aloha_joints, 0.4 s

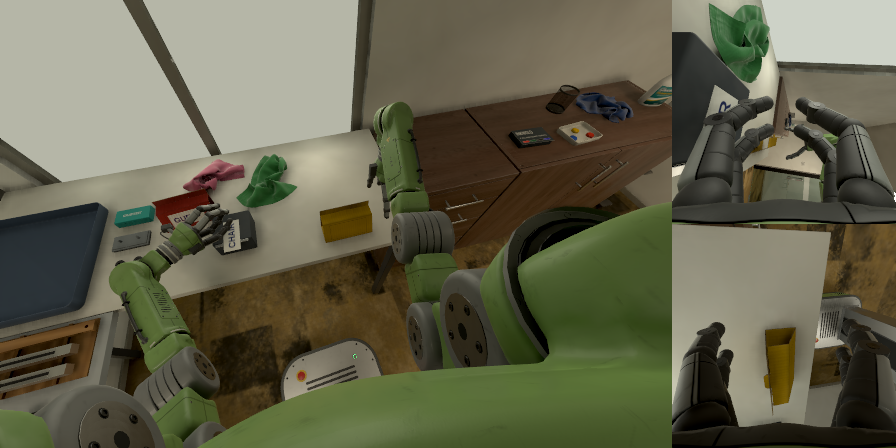R joints 14 5 73 25 119 147 -72, 518 -313 126, -17 1 -99, -98 3 17, 126, tips 18 -74 147, 18 74 147, -18 74 147, -18 -73 147. L joints 26 -18 61 42 110 -93 114, 585 177 151, 61 -78 -16, 9 -12 99, 24, tips 18 20 147, 18 -20 147, -18 -20 147, -18 20 146. Torso joints 725. Base. Head -18 58. Camera 99 -20 757, 50 -16 -85, -30 -95 0
[0.462, -0.312, 1.067, 0.731, 1.915, -1.621, 1.998, 0.19, 0.018, 0.020, 0.147, 0.018, -0.020, 0.147, -0.018, -0.020, 0.147, -0.018, 0.020, 0.146, 0.241, 0.092, 1.268, 0.429, 2.077, 2.559, -1.251, 1.00, 0.018, -0.074, 0.147, 0.018, 0.074, 0.147, -0.018, 0.074, 0.147, -0.018, -0.073, 0.147, 0.725, 0.000, 0.000, 0.000, -0.308, 1.018]

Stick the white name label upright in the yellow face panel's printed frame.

[0.463, -0.313, 1.067, 0.732, 1.915, -1.622, 1.998, 0.19, 0.018, 0.020, 0.147, 0.018, -0.019, 0.146, -0.018, -0.020, 0.146, -0.018, 0.020, 0.147, 0.247, 0.235, 1.134, 0.406, 2.107, 2.524, -1.207, 1.00, 0.018, -0.074, 0.147, 0.018, 0.074, 0.147, -0.018, 0.074, 0.147, -0.018, -0.074, 0.147, 0.725, -0.028, -0.004, 0.022, -0.308, 1.018]
